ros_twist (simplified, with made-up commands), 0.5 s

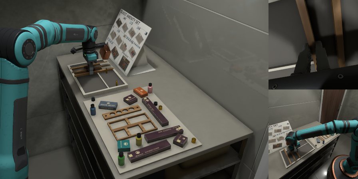R 483 610 32, -2 0 -100, -12 99 0, 11. Camera 311 -718 744, 26 81 -53, 95 -31 1

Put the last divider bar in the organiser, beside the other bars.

twist: {linear: {x: -0.001, y: -0.001, z: -0.009}, angular: {x: 0.00, y: -0.02, z: 0.00}}
gripper: {position: 0.000}
